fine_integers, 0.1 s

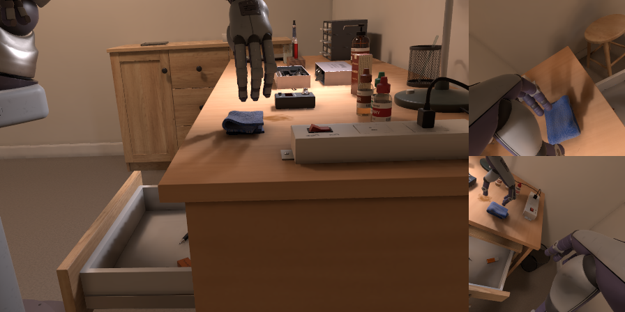R 477 137 960, 0 0 -100, 80 60 0, 106, tips 16 -12 136, 28 115 137, 6 116 138, -18 116 134. L 529 517 823, -8 4 -100, -91 41 9, 57, tips 16 -14 137, 26 -88 138, 5 -88 138, -15 -89 134. Camera 1140 126 942, -81 48 -32, 52 85 -5
47704,13716,95976,-13982,-28132,9,10560,1639,-1215,13572,2838,11469,13733,550,11575,13786,-1762,11578,13387,52883,51685,82336,16750,-26021,-1218,5737,1602,-1439,13671,2584,-8804,13779,550,-8847,13768,-1521,-8919,13395

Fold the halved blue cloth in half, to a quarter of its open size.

47708,13724,95979,-13981,-28132,0,10560,1638,-1213,13573,2837,11468,13733,550,11575,13786,-1762,11577,13388,53216,51418,82744,18486,-24503,-1773,6684,1602,-739,13671,2684,-9504,13779,550,-9547,13768,-1621,-9619,13395
